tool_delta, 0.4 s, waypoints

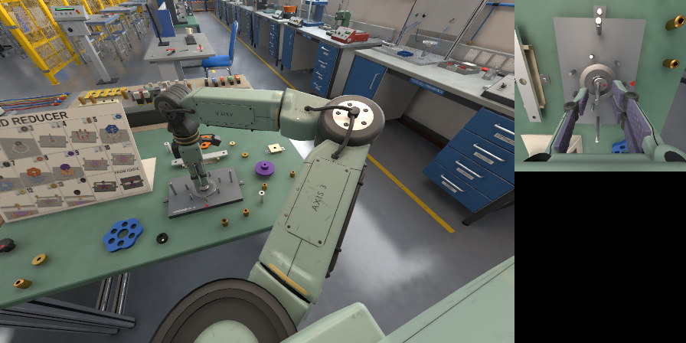R -186 437 401, 0 100 1, 31 1 -95, 39. Base. Camera 521, 0 72 69, 100 0 0

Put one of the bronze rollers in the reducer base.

R511538448500500496497 B500500500
